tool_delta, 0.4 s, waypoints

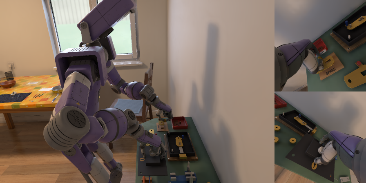R 31 599 702, 0 100 0, 100 0 -2, 55, tips 15 12 124, 24 82 125, 6 82 125, -11 43 56. L 133 652 1063, 0 100 0, -100 0 6, 0, tips 18 -35 106, 19 -55 108, 6 -43 65, -10 -41 57. Base. Camera 686, -2 38 92, 100 6 0

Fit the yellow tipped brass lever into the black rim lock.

R500500498500500500485t503541488i499480497m500479494r500500500 L506497481500500500501t501493497i501507496m500499498r500498498 B500500500
